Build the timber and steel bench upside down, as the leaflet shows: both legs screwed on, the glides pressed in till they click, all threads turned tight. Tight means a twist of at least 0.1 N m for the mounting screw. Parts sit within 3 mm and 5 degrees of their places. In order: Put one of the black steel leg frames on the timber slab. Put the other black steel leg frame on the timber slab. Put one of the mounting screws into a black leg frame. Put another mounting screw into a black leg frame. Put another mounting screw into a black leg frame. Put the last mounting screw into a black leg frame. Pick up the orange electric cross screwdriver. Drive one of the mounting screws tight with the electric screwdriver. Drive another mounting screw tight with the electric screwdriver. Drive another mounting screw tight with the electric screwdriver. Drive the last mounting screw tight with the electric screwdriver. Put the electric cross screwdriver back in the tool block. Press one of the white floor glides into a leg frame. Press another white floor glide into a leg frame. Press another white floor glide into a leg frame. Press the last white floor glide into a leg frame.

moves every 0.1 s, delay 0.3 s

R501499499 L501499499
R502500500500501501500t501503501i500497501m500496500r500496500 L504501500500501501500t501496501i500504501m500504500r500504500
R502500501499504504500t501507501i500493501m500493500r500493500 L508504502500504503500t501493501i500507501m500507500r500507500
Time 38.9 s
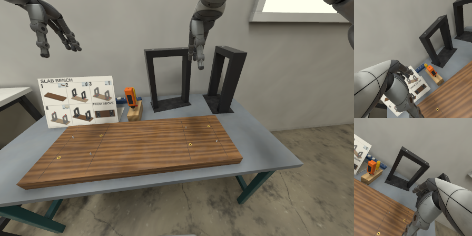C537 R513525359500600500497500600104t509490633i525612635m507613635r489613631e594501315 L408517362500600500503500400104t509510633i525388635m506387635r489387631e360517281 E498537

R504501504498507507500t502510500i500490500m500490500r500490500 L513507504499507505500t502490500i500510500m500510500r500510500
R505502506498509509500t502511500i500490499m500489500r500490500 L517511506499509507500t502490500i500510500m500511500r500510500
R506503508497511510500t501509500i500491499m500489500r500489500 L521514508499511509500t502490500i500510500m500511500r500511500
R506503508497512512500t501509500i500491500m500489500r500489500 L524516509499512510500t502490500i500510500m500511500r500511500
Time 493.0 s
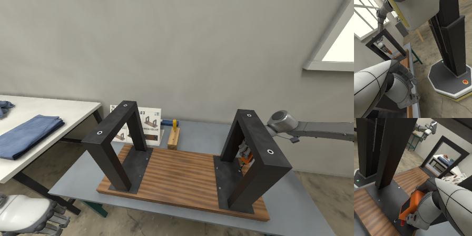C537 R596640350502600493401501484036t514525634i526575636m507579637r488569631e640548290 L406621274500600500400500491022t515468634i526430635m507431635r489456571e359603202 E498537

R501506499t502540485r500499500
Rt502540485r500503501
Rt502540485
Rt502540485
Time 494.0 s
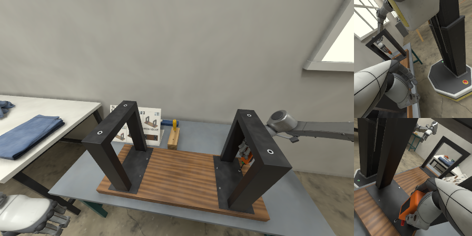C537 R595640350502600493401501483036t514525634i526575636m507580637r488567631e640548291 L406621274500600500400500491022t515468634i526430635m507431635r489456571e359603202 E498537

R513477499t504540485m499482494r500496499
R523471499501503500500t504540484
R533473508501507499500t504540484r500498499
R539484524500511500500t504540484r500503501
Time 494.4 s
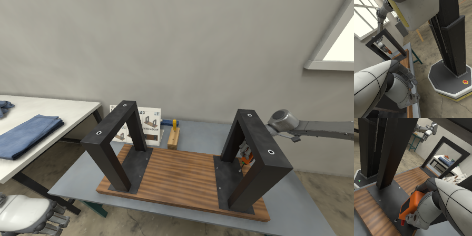C537 R597638348502600492401501483037t514525634i526576636m507581638r488568631e640546287 L405621273500600499400500491022t515468634i526430635m507431635r489456571e358603200 E498537

R539486537499514500500t504540484
R536482541500515499500t504540484r501500500
R528473540500515499500t504539484
R520465538500514499500t504539484r500498499
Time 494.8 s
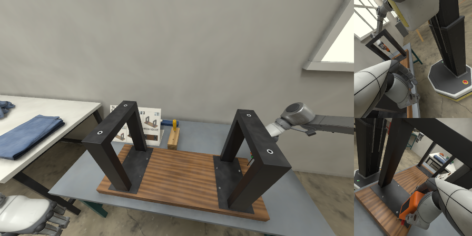C537 R612629356500600493400500495036t514525634i526576636m507580637r488567631e641546289 L406621274500600500400500491022t515468634i526430635m507431635r489456571e358603202 E498537

R507461538501513499500t504540484r500498499
R494460537501513499500t504540484
R481467532500513499500t504540484r500498499e486487517
R473478525500512499500t504540484
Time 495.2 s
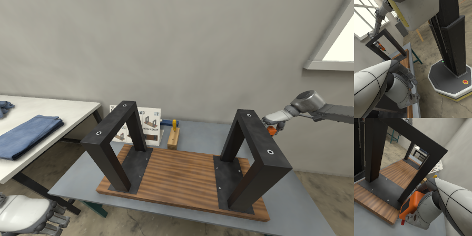C537 R623617373499600492401500516036t514525634i526576636m507580637r489567631e635546296 L406621273500600500400500491022t515468634i526430635m507431635r489456571e358603201 E498537

R473490517501510499500t504540484r500498500
R479498510501507500500t504540484
R488500504501504500500t504540484
Rt504540484r500502500
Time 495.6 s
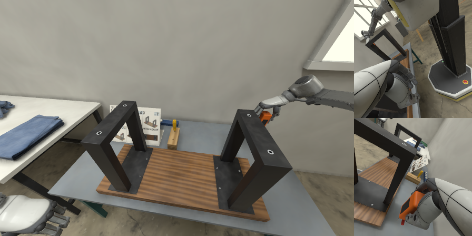C537 R615606385499600492406502534036t514525634i526576636m507580637r488567630e632542301 L406621273500600500400500491022t515468634i526430635m507431635r489456571e358603201 E498537

Rt504540484
Rt504540484r500501500
Rt504540484r500496499
Rt504540484 B500505505
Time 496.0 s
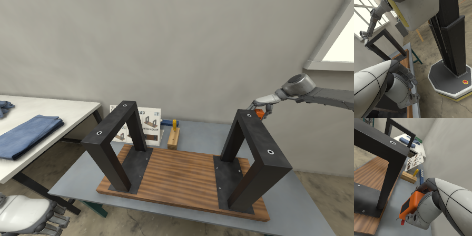C537 R611606388499600493408502539036t514525634i526576636m507580637r488567631e631542301 L406621273500600500400500491022t515468634i526430635m507431635r489456571e358603201 E498537

Rt504540484r500498500 B500517518
R497498499500500500500t504540484r500502501 B500531533
Rt504540484r500504501 B500544547
Rt504540484 B500554557
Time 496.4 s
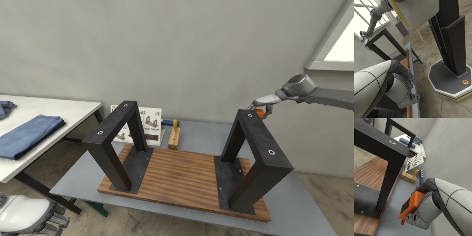C537 R610607388498600493408501539036t514525634i526576636m507580637r488566630e629542301 L405620273499600500400499491022t515468634i526430635m507431635r489456571e356603201 E498537

R496496498t504540484r500501500 B499559563
Rt504539484m499483494r500496499 B499559563
Rt504540484r501495498 B499556559
Rt504540484r501497499 B500548551
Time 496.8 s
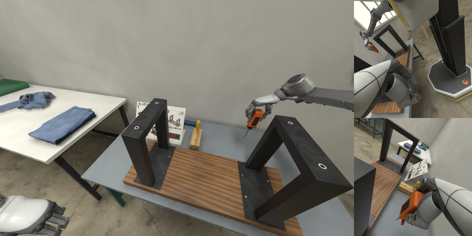C537 R610607387498600492408501539036t514525634i526576636m507580637r488569631e632542301 L405621273500600499400500491022t515468634i526430635m507431635r489456571e359603200 E498537

Rt504540484r500501500 B500536539
Rt504540484 B500521524
Rt504540484r500499500
Rt504540484
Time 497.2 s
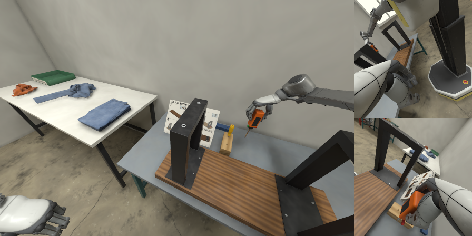C537 R611606387499600492408502539036t514525634i525576636m507580637r489567630e633542301 L406622273500600500400500491022t515468634i526430635m507431635r489456571e360603201 E498537

Rt504540484
Rt504540484r500501500
Rt504540484
Rt504540484
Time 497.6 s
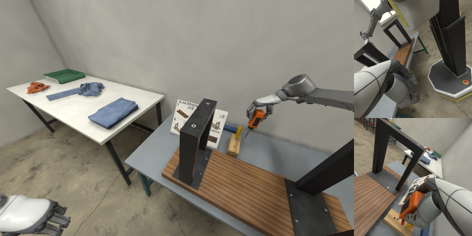C537 R611607388498600492408501539036t514525634i525576636m507580637r489566631e630542301 L405621273499600500400499491022t515468634i526430635m507431635r489456571e357603201 E498537

Rt504540484r500499500
Rt504540484r500498500
Rt504540484
Rt504540484r500501500
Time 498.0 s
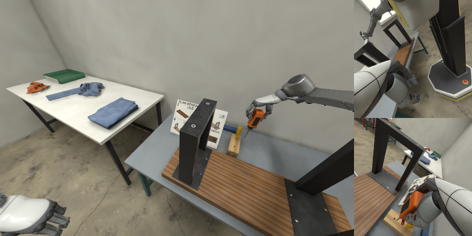C537 R611607388498600493408501539036t514525634i525576636m507580637r488567630e632542301 L406621273500600500400500491022t515468634i526430635m507431635r489456571e359603201 E498537

R498500499t504540484r500504501
R494507501500502500500t504540484r500503501
R491515503500504500500t504540484r500499500
R488524506499507500500t504540484r500496499
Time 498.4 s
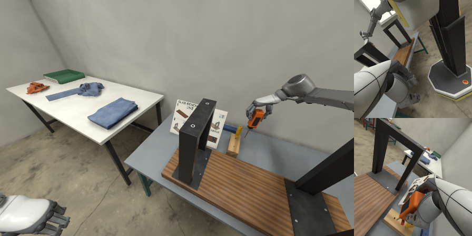C537 R611607388498600493408501539036t514525634i525576636m507580637r488567631e631542301 L406621273500600500400500491022t515468634i526430635m507431635r489456571e358603201 E498537

R486529508499510499500t504540484r500497499
R486530508499511499500t504540484r500501500
R488526506500510499500t504540484r500502500
R491519504500507499500t504540484r500501500
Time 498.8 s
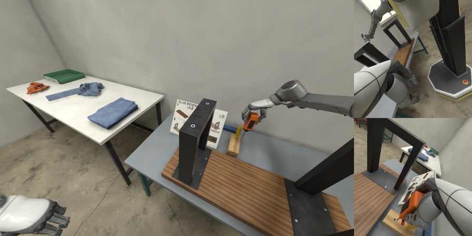C537 R606617390498600491412502548036t514525634i525576636m507580637r488567631e630546303 L406621273500600500400500491022t515468634i526430635m507431635r489456571e358603201 E498537

R494510502500505500500t504540484r500498499
R497503500t504540484r500496499
R499500499t504540484
R500498499t504540484r501499500
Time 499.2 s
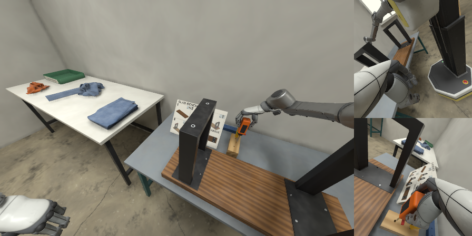C537 R602627393498599490418504557036t514525634i525576636m507580637r488568631e630550305 L406621273500600500400500491022t515468634i526430635m507431635r489456571e358603201 E498537

Rt504540484r501503501
R500499499t504540484r500504501
R500503499t504540484r500502501
R499507499t504540484r500499500
R499511500t503540484r500497499
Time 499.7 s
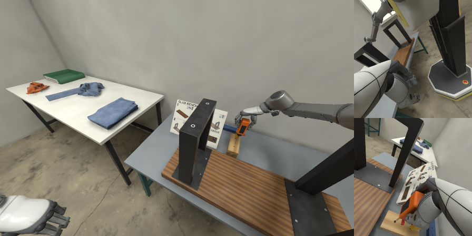C537 R602627393497599490418503558036t514525634i525576636m507580637r489567631e630550305 L406621273500600500400500491022t515468634i526430635m507431635r489456571e358603201 E498537

R500513500500500499500t503540484r500500499
R500512499t503540484r500501500
R500508499t503540484r500499500
R499506499t503540484r500497499
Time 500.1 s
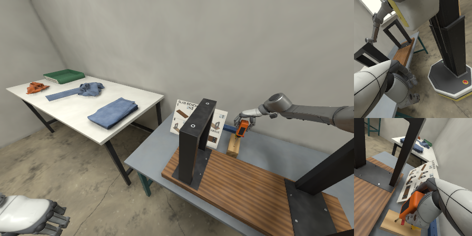C537 R602633393498599490418504558036t514525634i525576636m507580637r488567631e629553306 L406621273500600500400500491022t515468634i526430635m507431635r489456571e358603201 E498537

R500504499t503540484r500497499
Rt503540484r500499500
Rt503540484
Rt503540484r500501501
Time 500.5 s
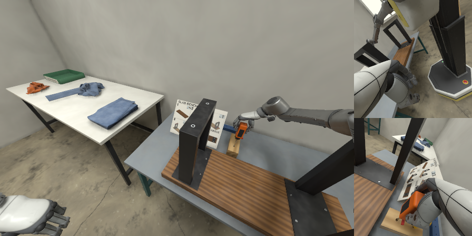C537 R602636393498599490418504558036t514525634i525576636m507580637r488566630e628555307 L406621273500600500400500491022t515468634i526430635m507431635r489456571e358603201 E498537

Rt503540484r500502501
Rt503540484
R499498499t503540484r500503500
R499502499t503540484r500502500
R499507498t503540484r500499499
R500512498t503540484r501494498
R500514499t503540484
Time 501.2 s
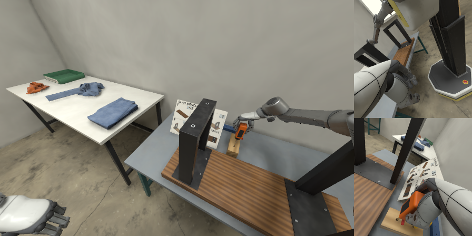C537 R602637393498599490418504558036t514525634i525576636m507580637r488569631e628556307 L406621273500600500400500491022t515468634i526430635m507431635r489456571e358603201 E498537

R500516499t503540484r500497499
R499517499t503540484r500500501
R499514498t503540484
R500510498t503540484r500501500
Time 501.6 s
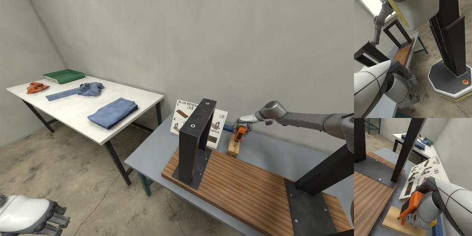C537 R602644393498599490418504558036t514525634i525576636m507580637r489566630e627560307 L406621273500600500400500491022t515468634i526430635m507431635r489456571e358603201 E498537

R499505499t503540484r500504501
R499503499t503540484r500503500
Rt503540484r500498500
R500499499t503540484r500495498
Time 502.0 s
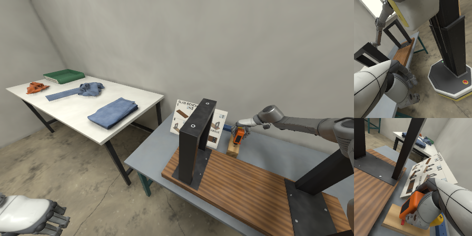C537 R602649393498599490418504558036t514525634i525576636m507580637r488568631e627564308 L406621273500600500400500491022t515468634i526430635m507431635r489456571e358603201 E498537

Rt503540484
Rt503540484r500501500
Rt502535487i498478493m499486495r500501500
R500499499t501515497i499491498m500494499
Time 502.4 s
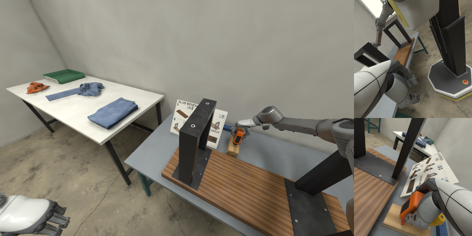C537 R602650393498599490418504558036t514525634i525576636m507580637r488566630e627564308 L406621273500600500400500491022t515468634i526430635m507431635r489456571e358603201 E498537

Rt500499500i499500500m501500500r500499500
Ri499501500m500501500r500501500
Ri500501500
Rt500500499i500501500m499501500r500502500
Rt500499500i500502500m500502500r500503500
